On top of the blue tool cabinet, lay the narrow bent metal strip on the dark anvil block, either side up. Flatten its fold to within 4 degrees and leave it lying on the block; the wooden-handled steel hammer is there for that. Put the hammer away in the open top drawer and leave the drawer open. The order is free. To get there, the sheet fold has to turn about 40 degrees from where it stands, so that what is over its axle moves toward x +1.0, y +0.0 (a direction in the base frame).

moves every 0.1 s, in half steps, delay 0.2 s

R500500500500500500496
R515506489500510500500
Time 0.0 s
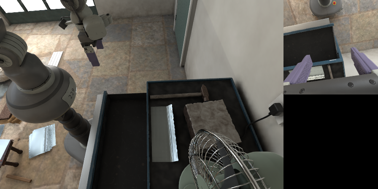C555 R443613375500600500501500600094e374505373

R539518470500524500492
R559528453500536500500
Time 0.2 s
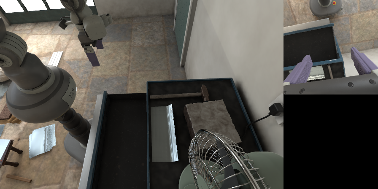C555 R443613375500600500502500600091e374505373

R568534445500544500496
R569532444500546500500
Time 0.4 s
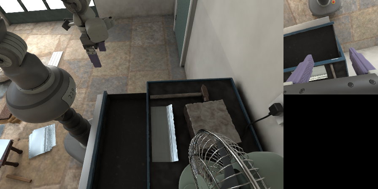C555 R448615371500600500512500599086e380506373

R569532444498546499496
R569532444498546499500
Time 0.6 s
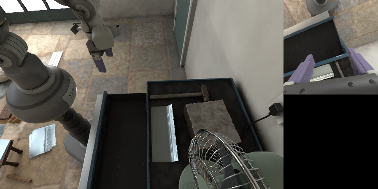C555 R454618366499600500526500597082e387508373

R569534444498544499496
R569534444498544499500
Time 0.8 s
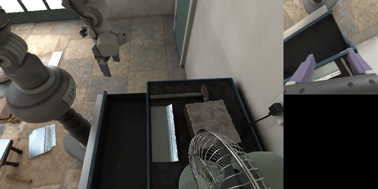C555 R460621361499600500539500592078e394511373

R569532444500546497496
R571532442500546497500
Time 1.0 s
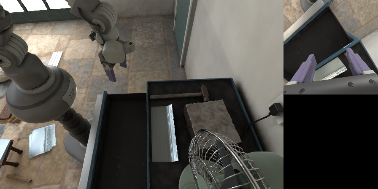C555 R466624356499600500551500586074e401514372

R571532442500546497496
R571534445500546500500
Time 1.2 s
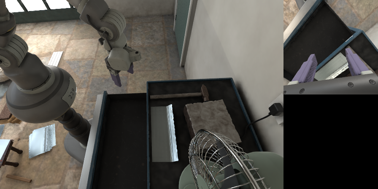C555 R472627352500600500562500578070e407518371

R571534445500546500496
R571534445498544499500
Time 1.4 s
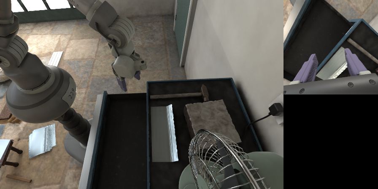C555 R479630347499600500573500569066e414523369

R569532444498544499496
R569532444498544499500
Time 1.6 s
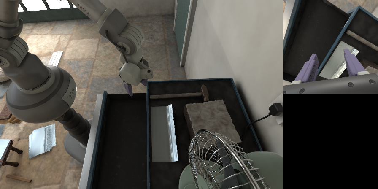C555 R485633342499600500581501558062e420528368

R571532445500546497496
R575536440500548497500
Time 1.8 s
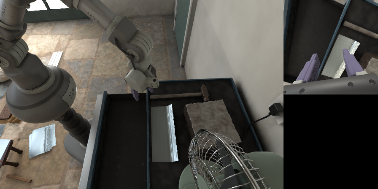C555 R491636337499600500588501547058e425534366

R580540437500550497496
R580546437498550499500
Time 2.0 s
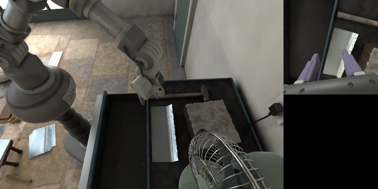C555 R497639332499600500594501534054e430540364

R575550440498544499500
R563554451498536499500
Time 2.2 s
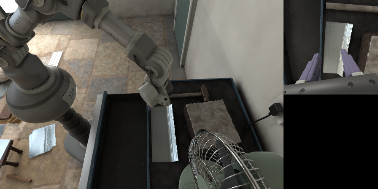C555 R505642326499600500598501519050e436549361

R551558459500526497500
R541568467500518497500
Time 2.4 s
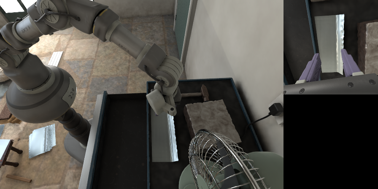C555 R512648321499600500600501505050e440559357

R535580475500510497497
R527584481500504497497
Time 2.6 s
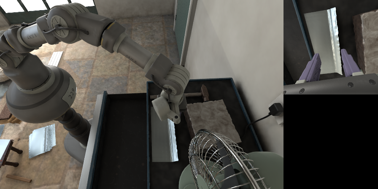C555 R515654318499600500600501500050e443568354

R518578489501500498497
R509556492500500497497
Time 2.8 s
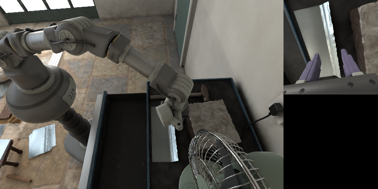C555 R517660317499600500600501499050e444576351

hold
hold
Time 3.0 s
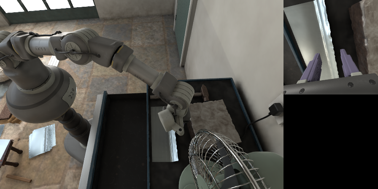C555 R518666316499600500600501499047e445582349

R500500500500500500500
hold
